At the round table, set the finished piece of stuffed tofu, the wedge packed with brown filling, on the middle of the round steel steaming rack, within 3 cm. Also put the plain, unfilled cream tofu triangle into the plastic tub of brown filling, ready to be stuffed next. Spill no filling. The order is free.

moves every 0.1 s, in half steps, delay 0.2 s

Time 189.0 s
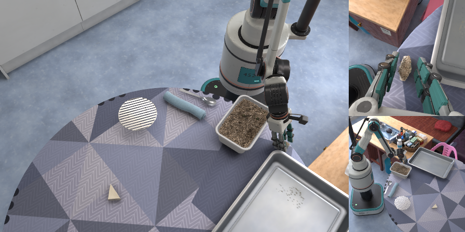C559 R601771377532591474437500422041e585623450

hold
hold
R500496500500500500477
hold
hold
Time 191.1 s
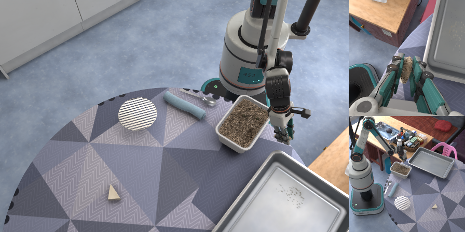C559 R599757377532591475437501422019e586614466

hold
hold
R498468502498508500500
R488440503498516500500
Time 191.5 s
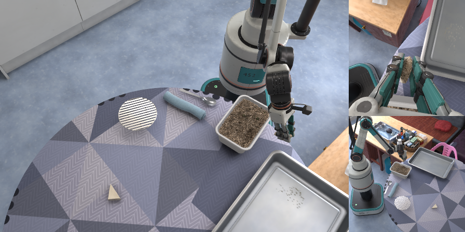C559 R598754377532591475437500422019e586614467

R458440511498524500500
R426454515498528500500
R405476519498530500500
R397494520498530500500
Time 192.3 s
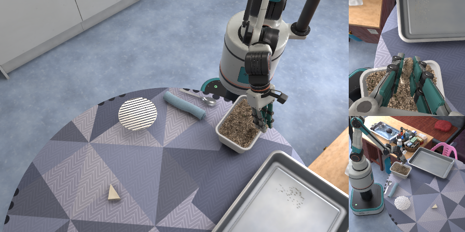C559 R569743383521590463413500450019e582608485

R393502521498530502500
R393502521500530502500
R395502521500530502500
R395500521500530502500
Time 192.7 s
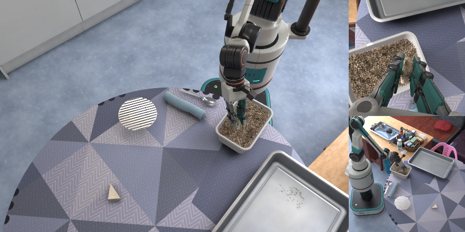C559 R546743388513590458404500471019e577609486

R393500521500530502500
R393502521500532502500
R395502519500532502500
R395502519500530502500
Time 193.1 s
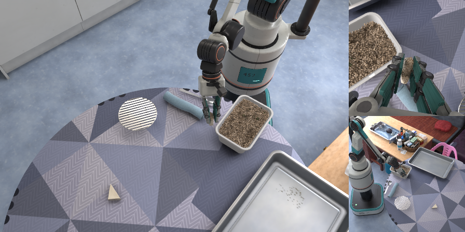C559 R522744393503590456400500493019e571610485

R395502521500530502500
R394502523500530502500
R395500521498530502500
R395500521498530502500
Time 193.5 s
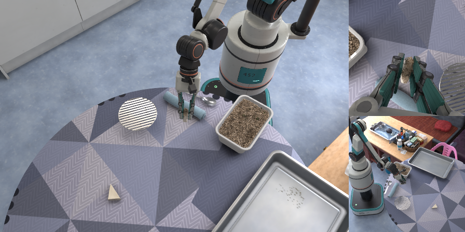C559 R499745398493590456401500516019e564612483

R395502521500530502500
R395502521500532502500
R395502521500532502500
R401506520500528502500
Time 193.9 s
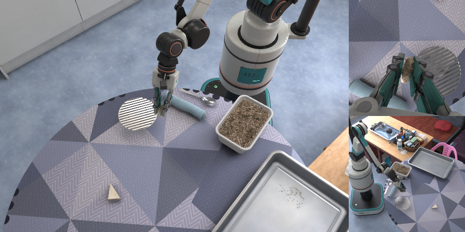C559 R472746403482589459409500541019e554616481

R425526517500520502500
R452544512500512502500
R477542505
R494530503
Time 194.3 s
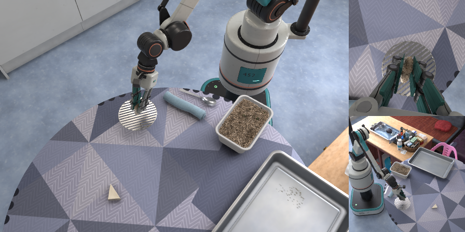C559 R457750407476589462416500554019e544621478

R502512502
hold
hold
R502498502
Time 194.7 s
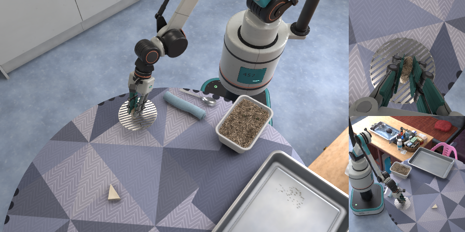C559 R455756407475589462416499555019e541623476

hold
R502496502500500500540
R502496502500500500540
R502496502498500500540
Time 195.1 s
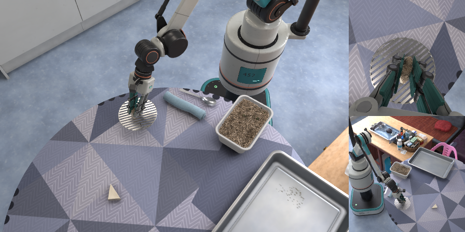C559 R455756407475589462416499555019e541623476

R502498500498500500537
hold
hold
R502496502
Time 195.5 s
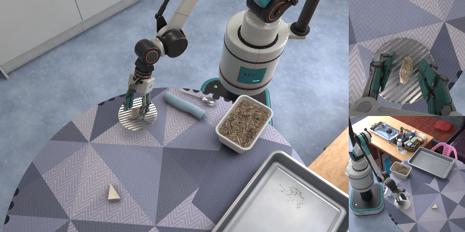C559 R455757407475589461416500555066e541624476

hold
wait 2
R503486504
R505470507
R507446507
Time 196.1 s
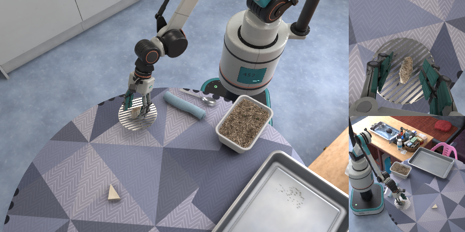C559 R455756407475589462416500555066e542623477

R510420503
R505426478500496500500
R493456439500490502500
R483492407498486502500
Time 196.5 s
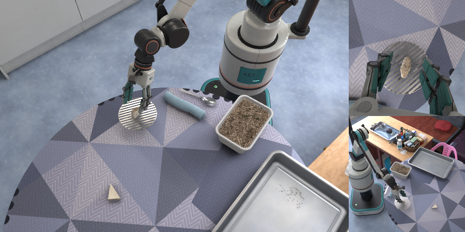C559 R456740404476589461415500553066e550617481

R482516399498482500500
R482528403496480500500
R482530403496482502500
R482530403496482502500
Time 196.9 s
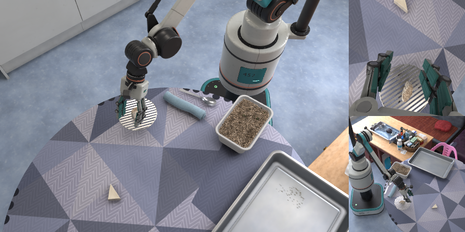C559 R450745382481589457409500541066e542625471

R484532403496480502500
R482532403498480502500
R482532401498482502500
R482532403496482500500
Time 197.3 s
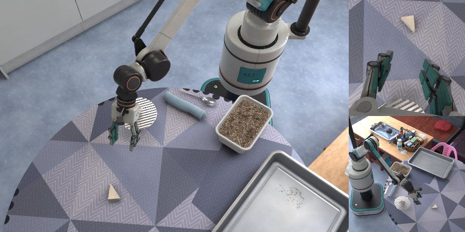C559 R446752363487588454404500529066e533638458

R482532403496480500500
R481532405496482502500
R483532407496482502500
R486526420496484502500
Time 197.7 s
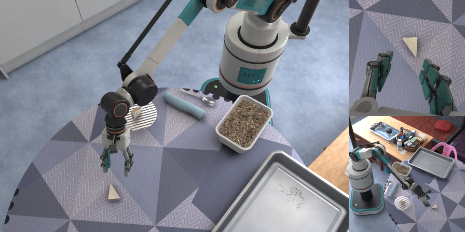C559 R441760341493587452401501515066e525656446

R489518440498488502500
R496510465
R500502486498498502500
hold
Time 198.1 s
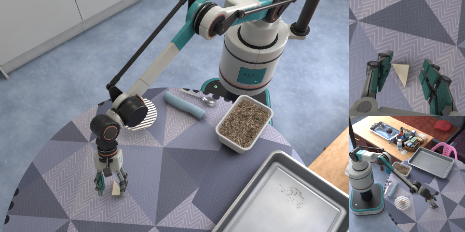C559 R438765327498587451400501506066e521672439

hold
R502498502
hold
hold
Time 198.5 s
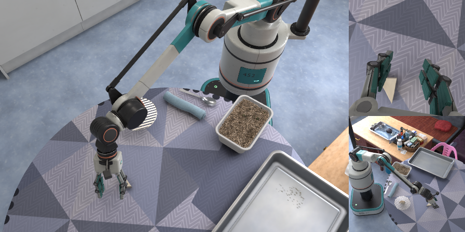C559 R438765327497587450400500505066e521672439

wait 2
R507494509500484500494
R510494517500468500500
R507494523500464500500
R510494521500464500500
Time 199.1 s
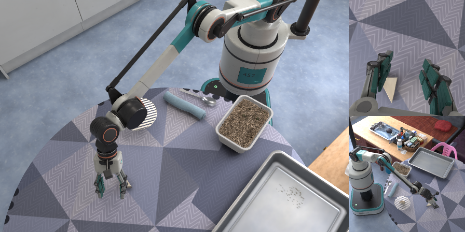C559 R439765328502587450400500497066e520673440

R510494521500462500500
R510494521500462498500
R510494521500464498500
R510496521500464500500
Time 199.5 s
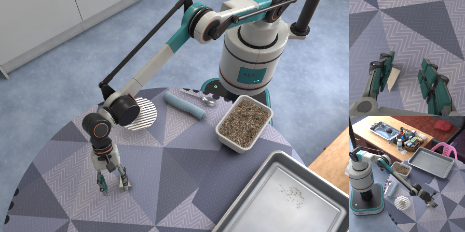C559 R440764332516587453405500469060e516678441

R510498521500464500500
R512502518500466500500
R515518508500478500500
R519532496
